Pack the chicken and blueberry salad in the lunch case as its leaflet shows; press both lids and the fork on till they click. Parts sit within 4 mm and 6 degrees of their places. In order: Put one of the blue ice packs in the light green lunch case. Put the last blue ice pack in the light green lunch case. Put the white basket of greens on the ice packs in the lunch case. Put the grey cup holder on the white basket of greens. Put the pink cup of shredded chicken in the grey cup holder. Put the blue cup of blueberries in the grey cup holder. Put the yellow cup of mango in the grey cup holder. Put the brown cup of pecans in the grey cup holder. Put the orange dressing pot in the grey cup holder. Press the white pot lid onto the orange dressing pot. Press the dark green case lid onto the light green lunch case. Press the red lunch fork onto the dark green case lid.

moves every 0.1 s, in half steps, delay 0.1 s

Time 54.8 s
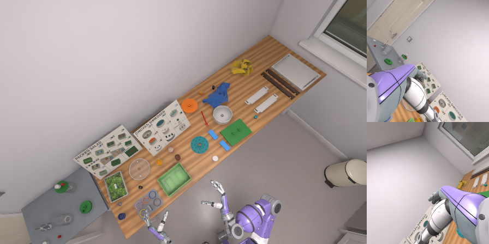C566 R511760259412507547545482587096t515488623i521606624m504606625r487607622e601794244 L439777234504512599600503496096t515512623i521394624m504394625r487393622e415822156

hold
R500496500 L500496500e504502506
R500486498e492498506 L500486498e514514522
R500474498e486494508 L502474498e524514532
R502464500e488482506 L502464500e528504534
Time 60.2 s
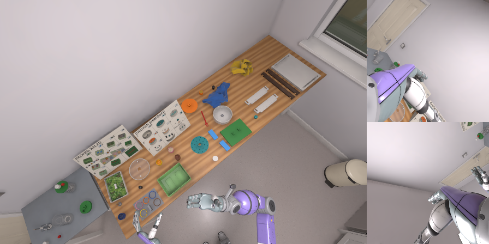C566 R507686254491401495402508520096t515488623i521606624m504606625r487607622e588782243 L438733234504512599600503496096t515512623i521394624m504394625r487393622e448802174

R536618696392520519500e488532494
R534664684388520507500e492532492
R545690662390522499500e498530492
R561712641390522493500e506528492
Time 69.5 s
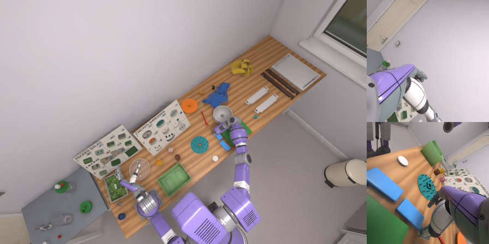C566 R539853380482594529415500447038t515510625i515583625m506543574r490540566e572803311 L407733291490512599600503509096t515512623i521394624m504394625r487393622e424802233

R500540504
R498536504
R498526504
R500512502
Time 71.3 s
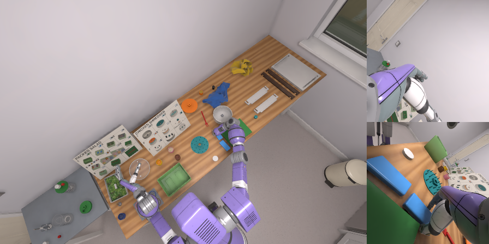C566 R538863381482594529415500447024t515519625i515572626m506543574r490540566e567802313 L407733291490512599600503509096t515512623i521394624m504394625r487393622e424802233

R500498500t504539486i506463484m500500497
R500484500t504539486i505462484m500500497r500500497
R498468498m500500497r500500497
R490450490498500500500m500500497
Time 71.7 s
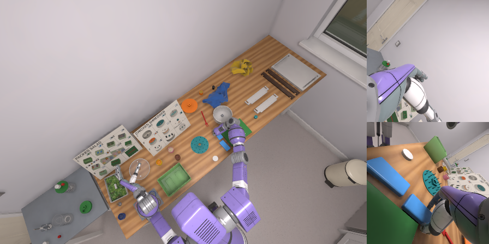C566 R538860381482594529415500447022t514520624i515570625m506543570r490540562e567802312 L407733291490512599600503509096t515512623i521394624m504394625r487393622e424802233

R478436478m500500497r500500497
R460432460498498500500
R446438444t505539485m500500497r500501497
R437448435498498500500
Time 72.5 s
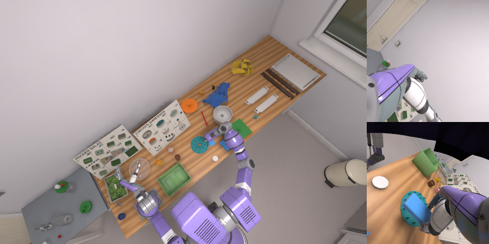C566 R518838360483594528416501445022t515521624i514571625m506544564r490542557e579812303 L407733291490512599600503509096t515512623i521394624m504394625r487393622e424802233

R425476425498496502500i507462484m500501499r499501499
R427480429498496500500
R427480427
R427482427498498500500
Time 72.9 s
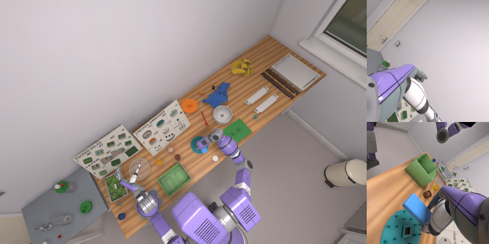C566 R502833344482595527417501444022t516521624i515571625m506545563r489543556e576816301 L407733291490512599600503509096t515512623i521394624m504394625r487393622e424802233

R427486427
R425486425498496502500
R425488425
R427490425498498500500t503538486
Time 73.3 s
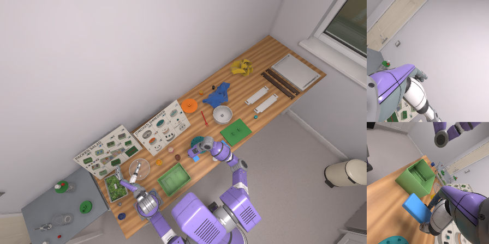C566 R486830328482595526418500442022t516521624i515571625m506545563r489543556e569819301 L407733291490512599600503509096t515512623i521394624m504394625r487393622e424802233

R425492423e436518495
R427494427498498500500e434518491
R425496425498496500500e432514489
R427496425e432510489
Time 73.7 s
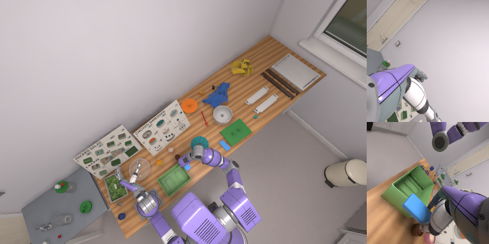C566 R470828312482595525419500441022t515521624i515571625m506545563r489543556e556823300 L407733291490512599600503509096t515512623i521394624m504394625r487393622e424802233

R425498423500498500500e430510485
R425500423e428510481
R427502427500498500500
R433504431498496500500
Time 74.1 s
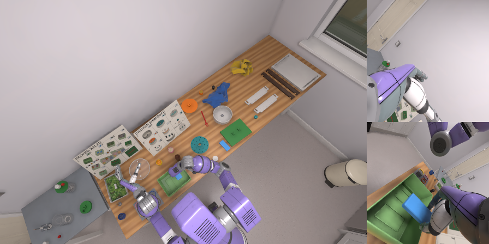C566 R454828295482595525420501440022t515521624i515571625m506545563r489543556e540824297 L407733291490512599600503509096t515512623i521394624m504394625r487393622e424802233

R437506433
R448506448e460496488
R464504464e478488502
R482502480e490490506
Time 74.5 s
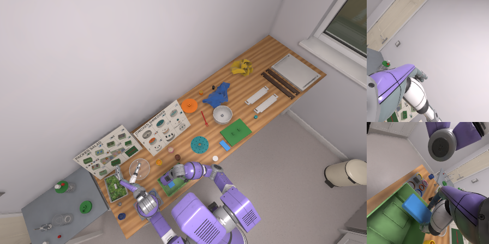C566 R441830283482596524421501439022t515521624i515571625m506545563r489543556e528824293 L407733291490512599600503509096t515512623i521394624m504394625r487393622e424802233

hold
R500500502
hold
R500502500
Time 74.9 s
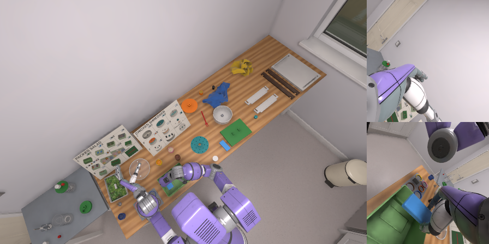C566 R440830281482595524421500439022t515521624i515571625m506545563r489543556e527823294 L407733291490512599600503509096t515512623i521394624m504394625r487393622e424802233

R502520500498496500500
R504540500498494500500
R504556500
R500564500
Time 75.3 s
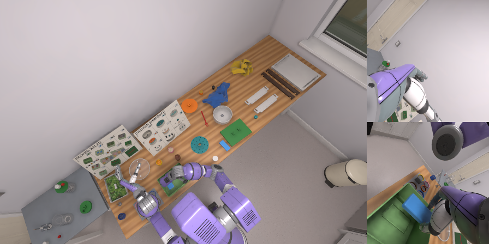C566 R440836281481596522422500437022t515521624i515571625m506545563r489543556e529825293 L407733291490512599600503509096t515512623i521394624m504394625r487393622e424802233

R500566500
R500566500
R500568500
R500564498
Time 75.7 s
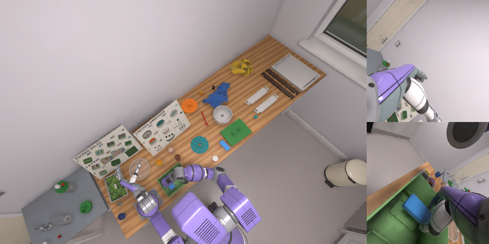C566 R440850281482596522422500437022t515521624i515571625m506545563r489543556e534829290 L407733291490512599600503509096t515512623i521394624m504394625r487393622e424802233

R500550500
R502534500
R502520500t502538485
R500512500
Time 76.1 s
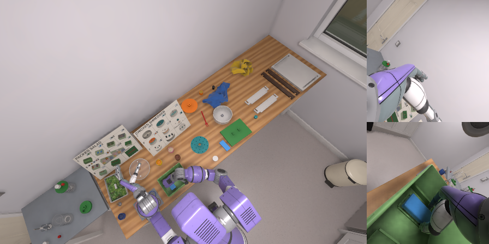C566 R440860281481596522422500437022t515521624i515571625m506545563r489543556e537832287 L407733291490512599600503509096t515512623i521394624m504394625r487393622e424802233

R500508500
hold
hold
hold
Rt501520495i503479494
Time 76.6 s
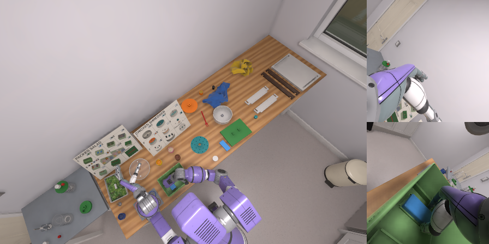C566 R440861281481596522422500437022t514521624i515571625m506545563r489543556e537833287 L407733291490512599600503509096t515512623i521394624m504394625r487393622e424802233

R498504500t500499500i500499500
R498502500i500501500
Rt500499500i500502500
Ri500502500
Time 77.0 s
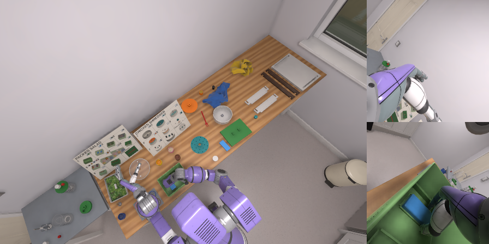C566 R440861281481596522422500437026t514518624i515572625m506545563r489543556e537833286 L407733291490512599600503509096t515512623i521394624m504394625r487393622e424802233

R500498500t500499500i500503500
Rt500494500i500508500m500499504r500499504
Rt500495500m500498507r500499505
Rt500498500i500503500m500499508r501499505
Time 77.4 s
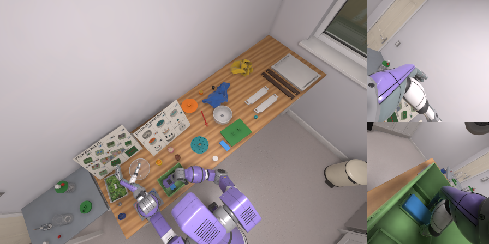C566 R440861281481596522422500437032t514515624i515578625m506544565r489542558e537833287 L407733291490512599600503509096t515512623i521394624m504394625r487393622e424802233

R500498500t501501500m500500506r501499505
R500488500m500500505r500499505
R502472502i500499500r500499504
R502456504498502500500
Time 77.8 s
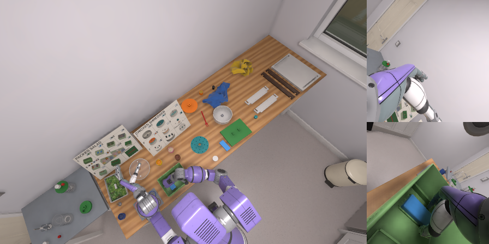C566 R440859281481596522422500437032t515514624i515580625m506543573r490541565e537832287 L407733291490512599600503509096t515512623i521394624m504394625r487393622e424802233

R504446504496502500500
R510438508494502498500
R518432514492504498500
R534430526490506498500
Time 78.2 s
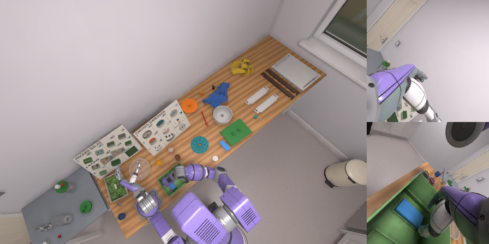C566 R442847282482596520421498438032t515514624i515579625m506543574r490540566e535830290 L407733291490512599600503509096t515512623i521394624m504394625r487393622e424802233

R554434538488508498500e526484526
R570444551488508496500e542486526
R576458555488508496500
R580468557486508496500
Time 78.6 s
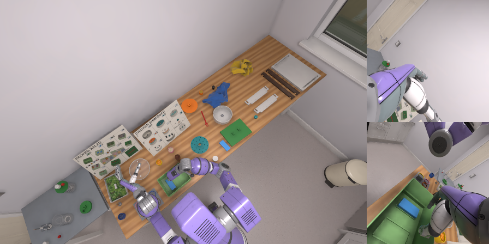C566 R454834291485598513418494443032t515514624i515579625m506543574r490540566e541826296 L407733291491512599600503509096t515512623i521394624m504394625r487393622e424802233

R584476559486508496500
R583482561488506496500
R585484561488506496500
R585488561488506496500
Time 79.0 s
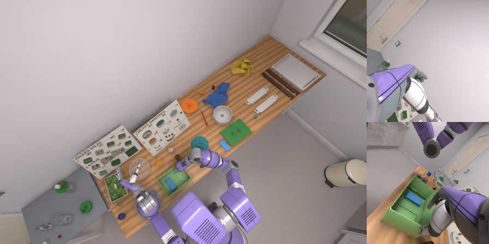C566 R472829303487599504415491448032t515514624i515579625m506543574r490540566e555823300 L407733291491512599600503509096t515512623i521394624m504394625r487393622e424802233

R585492561490506498500
R585496561492506498500e562484499
R584498557494506496500e554484496
R586500559
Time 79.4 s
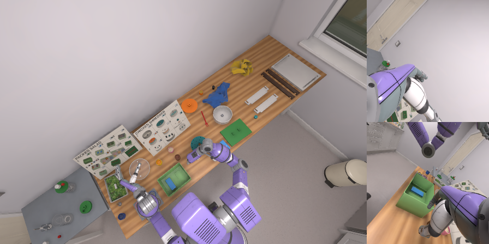C566 R490827316488599498413489453032t515514624i515579625m506543574r490540566e569819301 L407733291491512599600503509096t515512623i521394624m504394625r487393622e424802233

R588504559
R586510555502500498500
R586516555506498498500
R584522553512496498500
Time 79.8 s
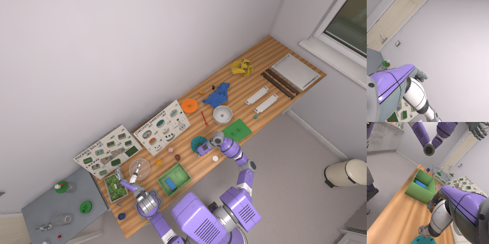C566 R509828328489599498412490454032t515514624i515579625m506543574r490540566e581814300 L407733291491512599600503509096t515512623i521394624m504394625r487393622e424802233

R582526551516494500500
R582534549520490500500
R582542547524488500500
R578548545528488502500
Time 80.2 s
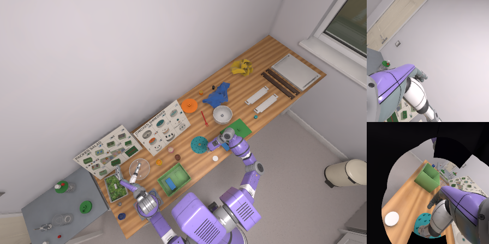C566 R527835339488599510415495447032t515514624i515579625m506543574r490540566e591811296 L407733291491512599600503509096t515512623i521394624m504394625r487393622e424802233

R574550541528488502500
R568548537524490502500
R558542532518494500500
R548536530512496500500
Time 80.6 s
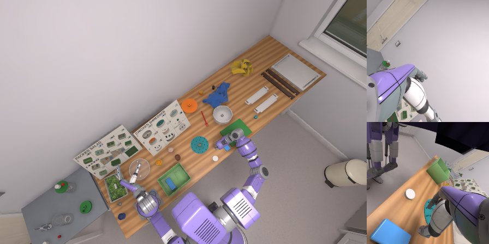C566 R542845348484595527419503441032t515514624i515579625m506543574r490540566e598811290 L407733291491512599600503509096t515512623i521394624m504394625r487393622e424802233

R544532528508496498500
R536524522
R526518516
R514508508
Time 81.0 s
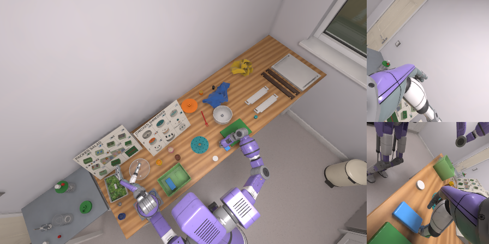C566 R551851354484594531421506439032t515514624i515579625m506543574r490540566e599811289 L407733291490512599600503509096t515512623i521394624m504394625r487393622e424802233

R504502502
hold
hold
R500514502
R500530504
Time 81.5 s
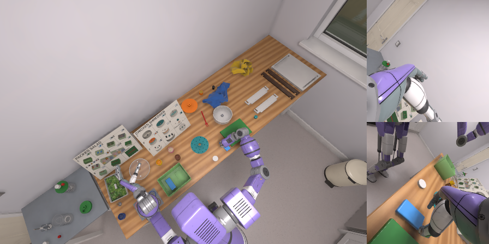C566 R552852355484594531421507439032t515514624i515579625m506543574r490540566e599811290 L407733291490512599600503509096t515512623i521394624m504394625r487393622e424802233

R498540504
R498542504
R498534504
R498524502
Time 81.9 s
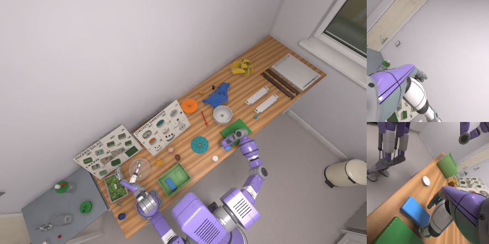C566 R552859356484594530421506439032t515514624i515579625m506543574r490540566e597813290 L407733291490512599600503509096t515512623i521394624m504394625r487393622e424802233

R498514500
hold
hold
Rt500503500i500497500
Rt500505500i500495500
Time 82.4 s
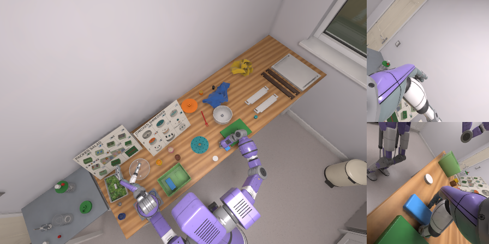C566 R551863356484594531421507439032t515515624i515579625m506543574r490540566e596814290 L407733291490512599600503509096t515512623i521394624m504394625r487393622e424802233

Ri500495500
Rt500504500i500495500
Rt500504500i500495500
Rt500499500i500499500
Rt501513498i502487498m500500499r500500499
Rt502526493i504474492m500500497r500500497
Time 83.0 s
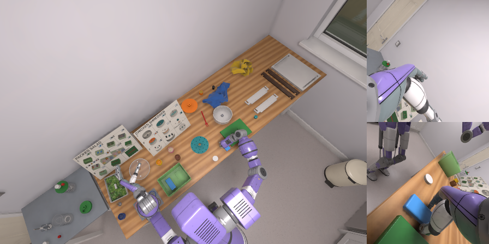C566 R551863356484594531421507439025t515519624i515574626m506543574r490540566e596814290 L407733291490512599600503509096t515512623i521394624m504394625r487393622e424802233

R500498502t503536487i505465486
R500484500t503535488m500500497r500500497
R496470496t503536487i503464486m500500497r500500497
R478456486t505535487m500500497
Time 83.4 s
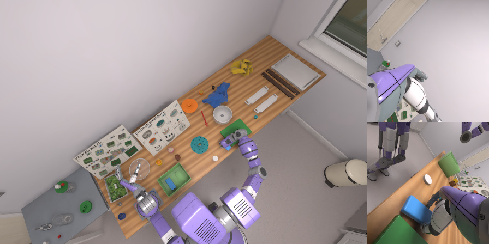C566 R551860356484594531421507439021t513522624i521572626m506543570r490540562e596814290 L407733291490512599600503509096t515512623i521394624m504394625r487393622e424802233

R458448474t508535487m500500497r500500497
R438446459
R426452451t508535487m500500497r500501497
R418458447e488516496
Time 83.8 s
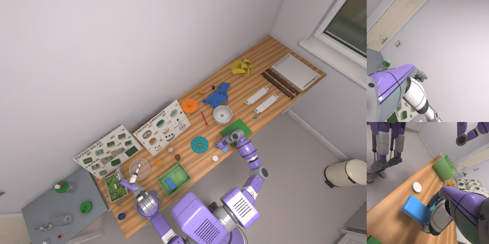C566 R541850349485594531421507440021t515522624i518572626m506543567r490541559e598813289 L407733291490512599600503509096t515512623i521394624m504394625r487393622e424802233

R414462443m500500497r500501498
R412468443
R412472443
R414474443498502502500t505535487m500501499r500501499
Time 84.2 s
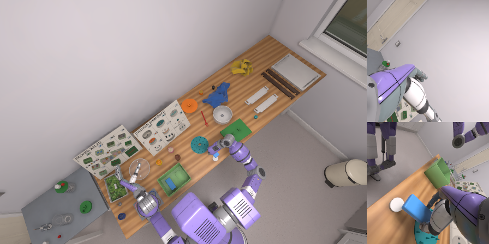C566 R523842337485594531421507440021t516522624i518572626m506543564r490542557e595816289 L407733291490512599600503509096t515512623i521394624m504394625r487393622e424802233

R412476443
R412478443
R410480441e438522519
R410480441e430524517
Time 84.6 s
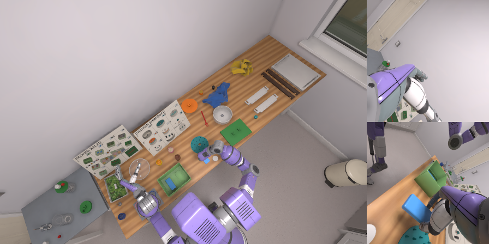C566 R504837325485594531420507440021t517522624i518572626m506544563r490543556e587819293 L407733291490512599600503509096t515512623i521394624m504394625r487393622e424802233

R410482441e424522517
R410484441500500500500e420518515
R411486439
R408486441
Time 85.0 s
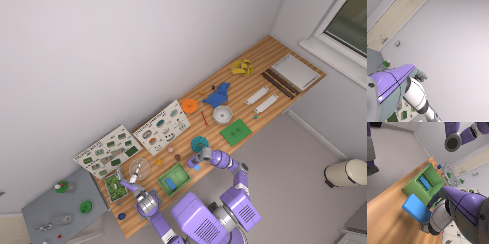C566 R485834312486594531420507441021t517522624i518572626m506544563r490543556e571824296 L407733291490512599600503509096t515512623i521394624m504394625r487393622e424802233

R410490441498500500500
R416492445
R424494449t505535487m500501500
R440496459
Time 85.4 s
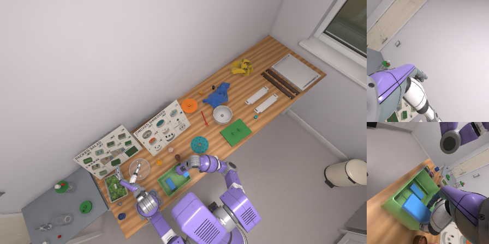C566 R466832300486594530420507441021t517522624i518572626m506544563r490543556e552825298 L407733291490512599600503509096t515512623i521394624m504394625r487393622e424802233

R456498470e454506488
R476498484
hold
R500500500
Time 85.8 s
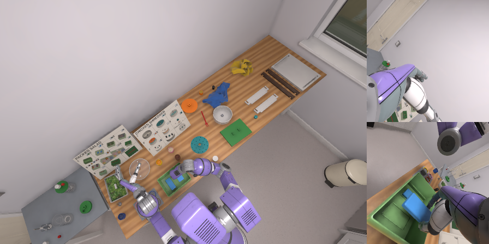C566 R458831295486594530420507441022t519522624i518572626m506545563r490543556e541826296 L407733291490512599600503509096t515512623i521394624m504394625r487393622e424802233

hold
R502502500500500502500
R506512500500500508500
R508526502502498512500
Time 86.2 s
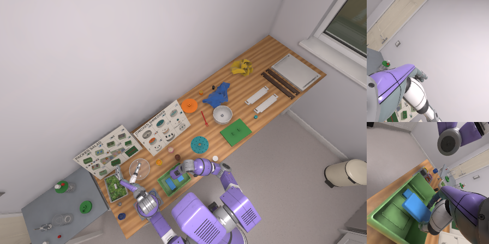C566 R458832295485594530420506441022t519522624i518572626m506545563r490543556e542826296 L407733291490512599600503509096t515512623i521394624m504394625r487393622e424802233

R506546502502498510500
R502560500
R500568500
R500568500
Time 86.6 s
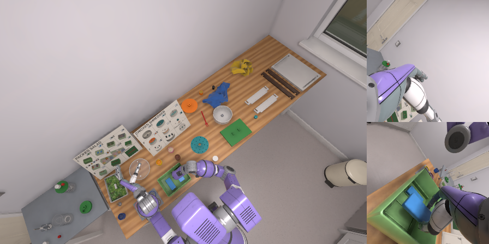C566 R459842295479593531420502440022t520522624i518572626m506545563r490543556e549831291 L407733291490512599600503509096t515512623i521394624m504394625r487393622e424802233

R502570500
R502564500
R500552500
R500534498
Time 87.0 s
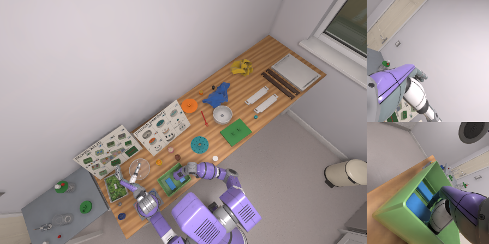C566 R459856295479593530420502440022t520522624i518572626m506545563r490543556e554834287 L407733291490512599600503509096t515512623i521394624m504394625r487393622e424802233

R500522498
R500514500t502535487
R500508500
hold
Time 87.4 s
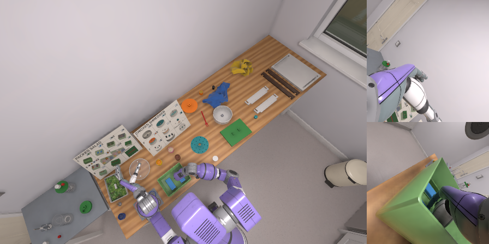C566 R459861295479593531420502440022t519522624i518572626m506545563r490543556e556835285 L407733291490512599600503509096t515512623i521394624m504394625r487393622e424802233

hold
R500504500t501518496i500481495
Rt501500500i500499500
Rt500499500i500501500
Rt501499500i501502500
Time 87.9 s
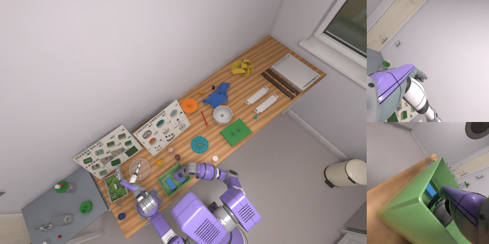C566 R459861295479593531420502440023t518521624i517573626m506545563r490543556e556835285 L407733291490512599600503509096t515512623i521394624m504394625r487393622e424802233

Rt501499500i501502500
R502500500t501498500i501502500
Rt499493500i500506500m500499504r500499504
Rt497495500i498507500m500500506r500498506
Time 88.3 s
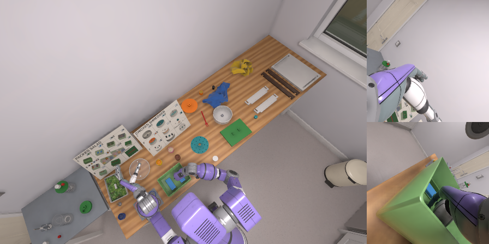C566 R459861295479593531420502440027t519519624i518575626m506545563r490543556e556835285 L407733291490512599600503509096t515512623i521394624m504394625r487393622e424802233

Rt497497500i497507500m500500506r500497507
Rt498500500i498501500m500500506r500499505 Li499500500m500507500r500502500
Ri499497500m500499505r500500504 Li497500500m500533494r500520501
Rm500499504 Li495500500m501555473r501551487
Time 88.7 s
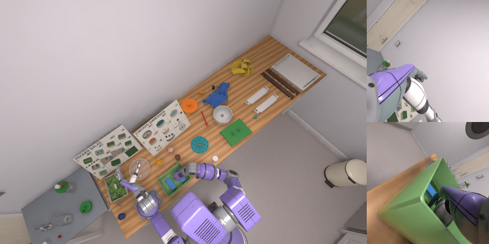C566 R459861295479593531420502440035t516514624i515583626m506545570r490540563e556835285 L407733291490512599600503509096t515512623i521394624m504395625r487394622e424802233

Rr500500502 Li495500500m502551457r502562458
Lm502528461r502542447
Lm501508478r502515462
Lm500503492r501500484
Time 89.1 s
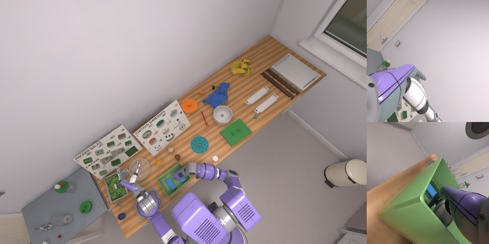C566 R459861295479593531420502440032t516514624i515579626m506544574r490540566e556835285 L407733291490512599600503509072t515512623i515395624m506455585r489459584e424802233

Lm500500494r500500494
Lm500500496r500500497
hold
hold
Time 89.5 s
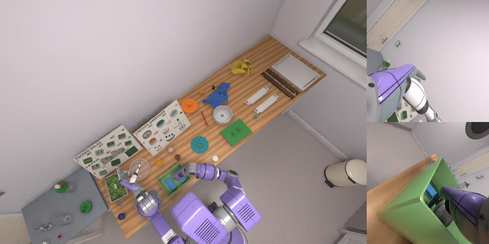C566 R459861295479593531420502440032t516514624i515579626m506544574r490540566e556835285 L407733291490512599600503509072t515512623i515395624m506457575r490460566e424802233

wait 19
R498488500 L480514496492502504500t500499500i500504501e478506472
R498472500e490498502 L458532490484506508500t500494502i500512502e466514452
R494456496 L436548483478510512500t500488501i500517501e465524438
R492446494 L426558481474512516500t500485501i500514501e467528430
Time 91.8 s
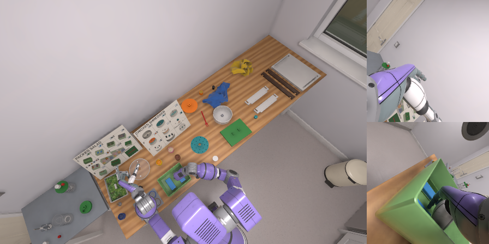C566 R459858295479593531420502440032t516514624i515579626m506544574r490540566e555835285 L403736290492517598600506507067t515511623i515400625m506457574r490460566e421803228

R488436492502502500500 L426560481472512518500i500510500
R488432496 L430560483470512516500t500490500
R496428514506506500500 L432560485470512516500t500496500i500506500
R508428540510508502500 L432562485470512516500t500482499i501520498m500500497r500500497
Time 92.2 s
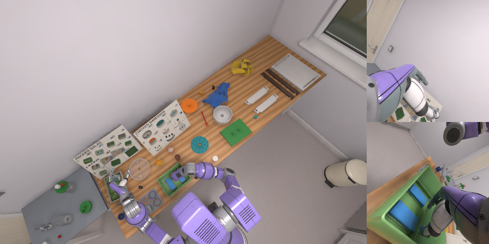C566 R457845294479592532420502441032t516514624i515579626m506544574r490540566e549833289 L387750286497537593598518496044t515495625i515416626m506457574r490460566e414808213

R521442564510508504500 L436562487472512516500t500497500i500499500m501500500r500500499
R533456582510508506500 L438562487472512516500i500494500m500500501r500500501
R541468586508508506500 L444562488470512516500t500506500
R547472586506506504500e542480518 L446562488470512516500r500500501
